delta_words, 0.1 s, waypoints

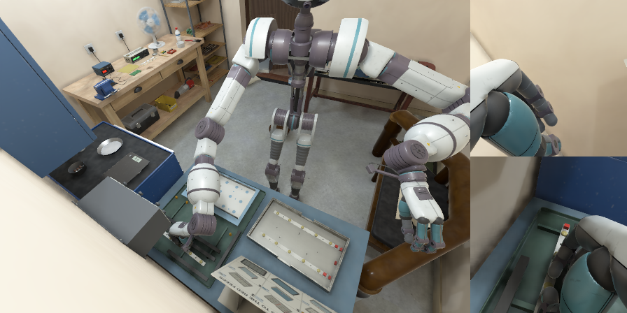R -357 972 344, -19 95 -23, -83 -3 56, 5, tips 24 40 133, 27 77 135, 9 54 92. L 447 662 219, -1 84 -54, 3 54 84, 14, tips 22 -41 153, 30 -75 155, 6 -76 155. Base. Camera 992, -8 74 67, 99 10 0

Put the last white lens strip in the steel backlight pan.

R down 7 tipaway 0 close 1t500500500i499500501m500500500 L right 1 up 1 tipaway 0 open 1t500500500i500500500m500500500 B500500500
